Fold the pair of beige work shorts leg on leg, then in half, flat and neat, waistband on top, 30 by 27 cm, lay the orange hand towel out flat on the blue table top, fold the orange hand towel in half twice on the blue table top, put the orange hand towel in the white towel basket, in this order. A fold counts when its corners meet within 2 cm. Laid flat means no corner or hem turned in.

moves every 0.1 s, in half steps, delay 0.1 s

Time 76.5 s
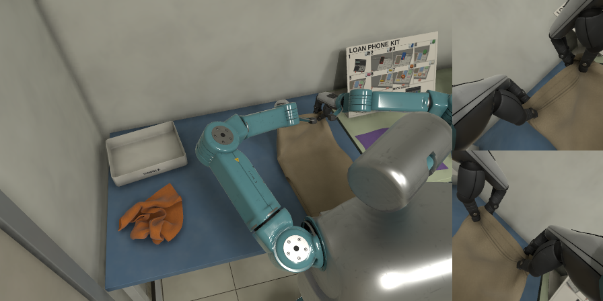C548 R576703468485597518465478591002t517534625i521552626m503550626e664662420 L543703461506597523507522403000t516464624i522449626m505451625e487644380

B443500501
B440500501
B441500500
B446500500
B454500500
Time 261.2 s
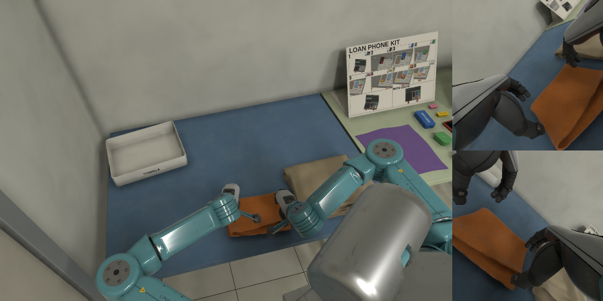C548 R532725383498599514489486598064t515508624i521586625m504587625e597670389 L493718385501600509496509400065t515493624i521413625m504413625e433671312

R500500496t500505500m500499500e496484500 L502506486t500495500m500501500
R502502492500496500500t501517499i500490500m500495500e496482498 L504510482502500501500t501483499i500511500m500505500
R502502492t500501500i500499500m500499500e496484498 L506512478t500499500i500501500m500501500
R502504490500496500500t500511499i500491499m500494499 L506514478502500501500t500488499i500509500m500506500
R500506491500494500500t499493500i500502500m500499500 L506516478503498499500t499506500i500497500m500501500
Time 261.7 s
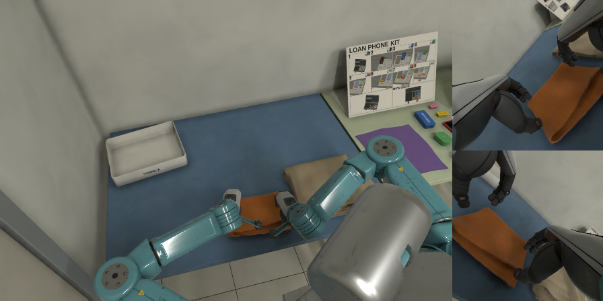C548 R532725381498599514486486598048t516517624i521579625m504583625e596667389 L494721381500599510496510401049t516483624i521421625m504417625e432672310

R499508493502494501500i500503500 L506518478503498499500
R501510494502494501500 L505520480504500500500
R501512494500494500500 L506522483
R501514494501494498500 L504522486502498501500
R500514496502494501500 L503522488503498499500
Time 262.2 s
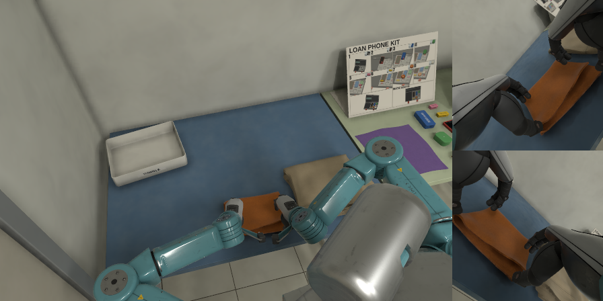C548 R532728379497599515481485597055t515512624i521582625m504582625e596668389 L496726376500599513497513401055t515488624i521418625m504418625e431676308

R501514498502494501500 L504522491504500500500
R500516500500496500500 L503524495e501508498
R500520500500496500500 L500524500
R499522502 L500524504
R500524504 L500526504
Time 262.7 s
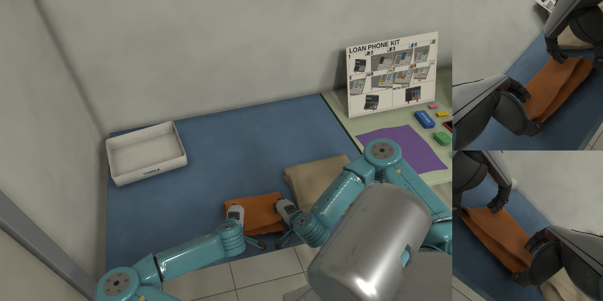C548 R532732379496599516477484596055t515512624i521582625m504582625e597671389 L496732375500599515497515401055t515488624i521418625m504418625e431679307

R499522506 L500524504
R499520506 L498520504
R498518504e496504498 L500516504
R499514502 L501512503
R499506502 L501506503
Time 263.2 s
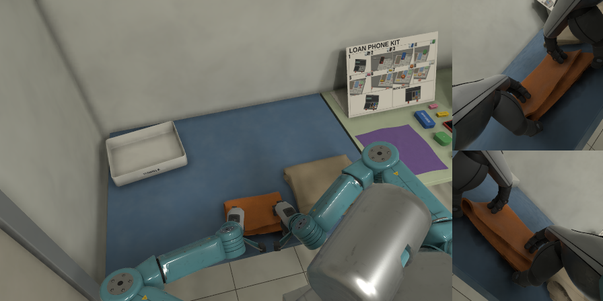C548 R531737380496599516477484596055t515512624i521582625m504582625e597673389 L496737376500599515497515401055t515488624i521418625m504418625e432682308

hold
L500502500
R500502500
hold
hold
Lm501500501
L500500500
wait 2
R498500504t500506500i500495500m500495500 L500500504503498499500t500495500i500505500m500506499
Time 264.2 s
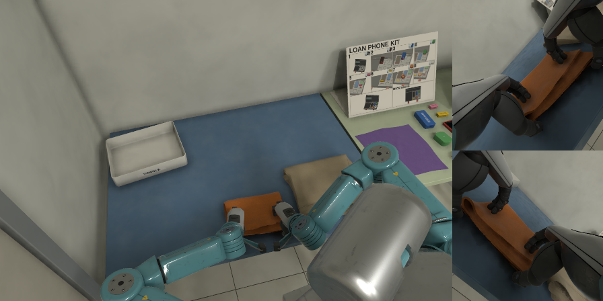C548 R531738380496599516477484596055t515512624i521582625m504582625e596673389 L496737376500599515497515401055t515488624i521418625m505418626e432682308

R499500506502500501500 L499500506
R499500506500500500500i500495500m500495500 L501498507500500500500t500495500i500505500m499505500
R499500506495500497500t500504500i500495500m500495500 L501498507496502500500t500496500i500505500m499505500
R498498508488500497500t500504500i500495500m500495500 L500498509488500501500t500496500i500505500m500505500
R498496510484500497500i500495500m500495500 L499496511484500501500i500505500m500505500
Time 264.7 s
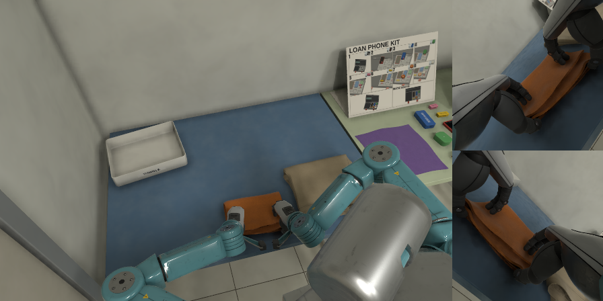C548 R531737382497599512477487596041t515519624i521575625m504575625e598673389 L496737378500599512497512401041t515482624i521426625m504426625e433682310

R498496510482500496500t500504500i500495500m500495500 L499496511482500501500t500496500i500505500m500505500
R498498510482500496500i500495500m500495500 L500496509483500499500i500505500m500505500
R498498510486500496500t500504500i500495500m500495500 L500496509487500500500t500496500i500505500m500505500
R498498508492500498500t500504500i500495500m500495500 L501498507491500500500t500496500i500505500m500505500
R499500506t500504500i500495500m500495500 L499500506t500496500i500506500m500505500
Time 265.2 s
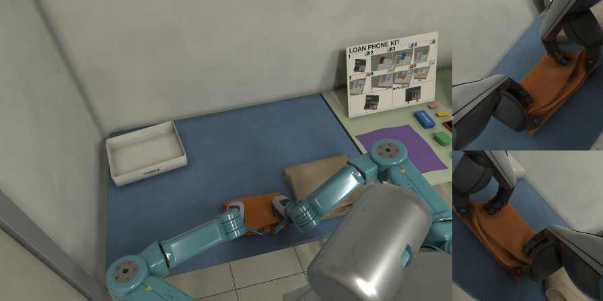C548 R531736383500600500476500597031t515522624i521569625m504568625e601672390 L496736380500600500497500400030t515477624i521432626m504433625e434679314

R497502505498500499500t500504500i500495500m500495500 L499502506t500496500i500506500m500505500
R497502507t500505500i500494500m500495500 L501502507t500496500i500506500m500505500
R498502508t500505500i500494500m500495500 L501502507t500496500i500506500m500505500
R499504506t500505500i500494500m500495500 L499500506t500495500i500506500m500505500
R499504506t500505500i500494500m500495500 L499500506t500495500i500507500m500505500
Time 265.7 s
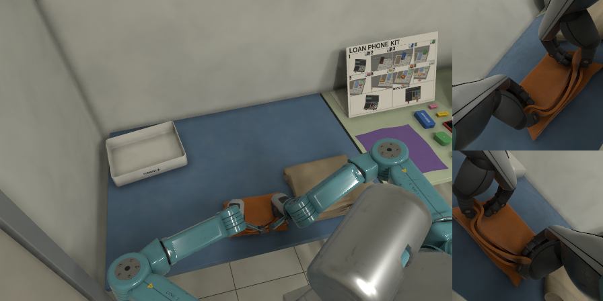C548 R530736385501600499476501597017t515528624i521561626m504561625e602671390 L496736381500600499497499400016t515472624i521441626m504440625e435678315

R499502506t500505500i500493500m500495500 L499500506t500495500i500507500m500505500
R499500506t500505500i500493500m500495500 L501502507t500495500i500507499m500505500
R497502505t500507500i500492499m500495500 Lt500495500i500508498m500506500
R498502504t500508499i500491498m500494500 L500500504t500494499m500506499
Rt500504499m500494499 L499500502t500497499m500506499
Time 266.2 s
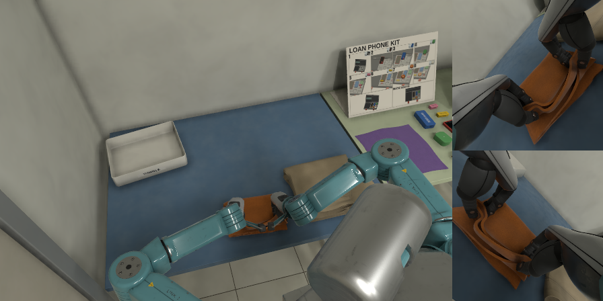C548 R530736387501600499476501597007t516531626i522551626m504554626e602672390 L496736383500600499497499400005t516468625i522448626m504448626e436678316

Rm500493499 Lt500489497i499507498m500504498
Rt500513497i499494498m500496498 Lt502474491i498516493m501507496
Rt502528490i498485493m501493495 Lt504462483i497524488m501511493
Rt504541482i496477488m501489493 Lt505458479i498526486m501513492
Rt505543479i498474486m501488493
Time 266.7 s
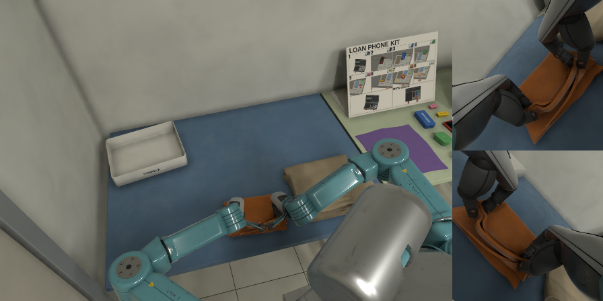C548 R530736387500600499476501597001t514533625i518550625m505550625e602672390 L496736383500600499497499400001t515467625i520450625m503451625e436678316

hold
Ri497473485
Rm503489494
Rm503489494
Rt505542478
Rm503489494
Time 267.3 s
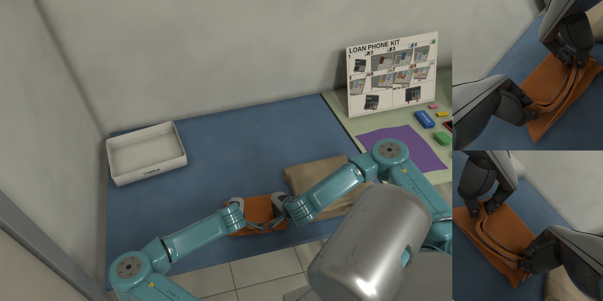C548 R530736387501600499476501597000t515534625i521550625m503548624e602672390 L496736383500600499497499400001t516467625i521450626m506450625e436678316

hold
R499498502 L499498502
R500492504 L500494504e500488504
R500486504e502486501 L499488506
R499482506502500501500e502482501 L499482506
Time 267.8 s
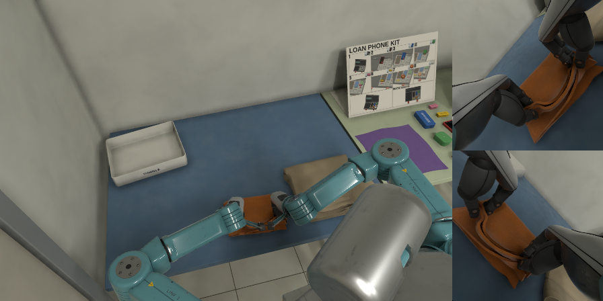C548 R530735387501600499476501597000t516534625i521550625m503548624e602670390 L496735383500600499497499400001t516467625i521450626m506450625e436677317

R499478506 L499480506
R499478506 L499480506
R499480506 L499482506502500501500
R499484506 L499484506
R500488504 L500490504
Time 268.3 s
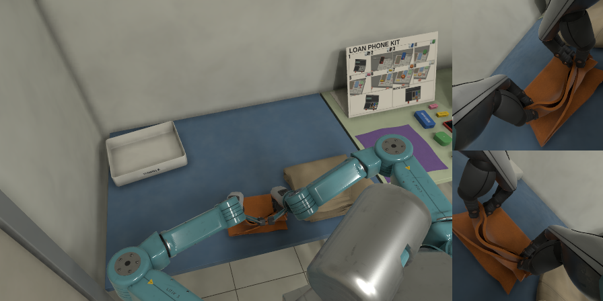C548 R530730389500600499476501597000t516534625i521550625m503547624e603667390 L496730385500600500497500400001t516467625i521450626m506450625e436674317

hold
hold
hold
R499496502
R498492504
R497488505
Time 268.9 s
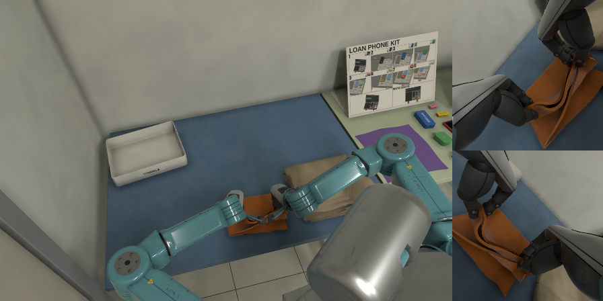C548 R530729389500600500476500597000t516534625i522550625m503547624e603666390 L496729386500600500497500400001t516467625i521450626m506450625e436674318

R497486505
R498488504
R499490502502500501500
R500490500
R499492497504500502500
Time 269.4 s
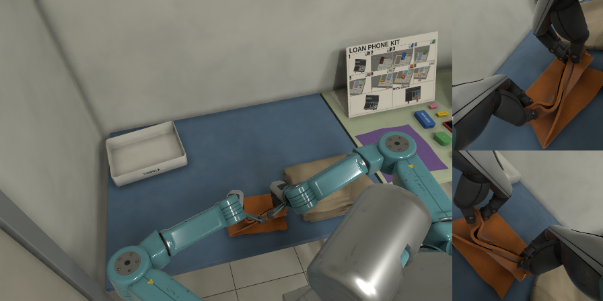C548 R529726390500600500476500597000t516534625i522550625m503547624e604665390 L496729386500600500497500400001t516467625i521450626m506450625e436674318

R500494491506500501500
R500496487506500501500
R500498487
R499500488504500502500 L500498500
hold
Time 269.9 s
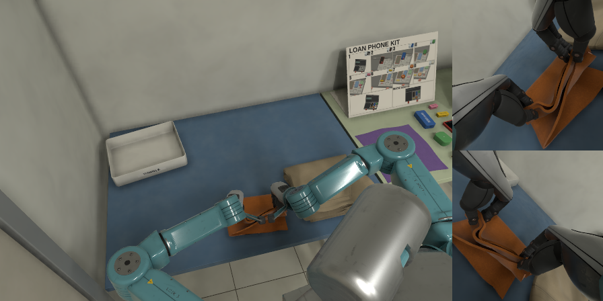C548 R529724388499600504477496597000t516535625i522550625m503547624e602664390 L496729385500600500497500400001t516467625i521450626m506450625e436674318

hold
hold
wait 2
R501496498
R501494498
R499492497
